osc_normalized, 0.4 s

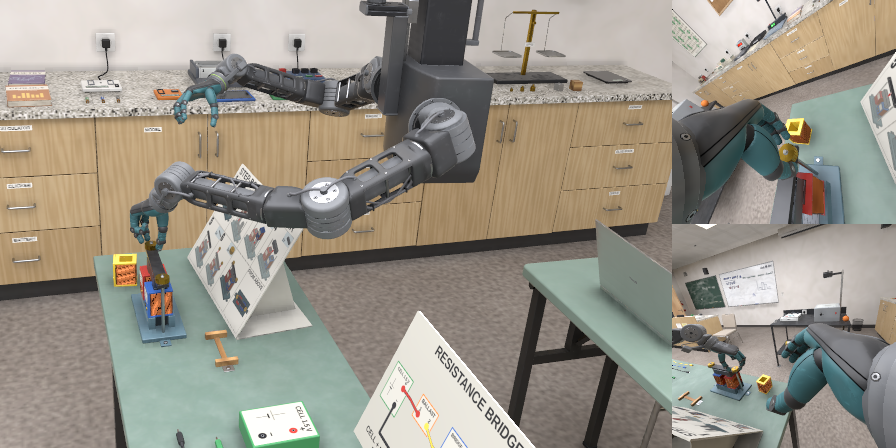R 543 -304 347, 6 72 -69, 95 17 25, 69, tips 15 5 124, 21 88 126, 4 89 125, -12 89 122. L 677 60 161, 2 -3 -100, -60 80 -4, 38, tips 16 -20 124, 24 -73 125, 6 -73 125, -10 -40 66. Base. Camera 690 1808 1024, -23 -88 -42, -97 22 8

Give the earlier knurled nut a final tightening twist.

[0.000, 0.000, 0.000, 0.000, 0.000, 0.000, -0.43, 0.000, 0.000, 0.000, 0.000, 0.000, 0.000, 0.000, 0.000, 0.000, 0.000, 0.000, 0.000, -0.019, 0.127, 0.152, 0.006, -0.001, 0.402, 0.21, 0.000, 0.000, 0.000, 0.000, 0.000, 0.000, 0.000, 0.000, 0.000, 0.000, 0.000, 0.000, 0.000, 0.000, 0.000]
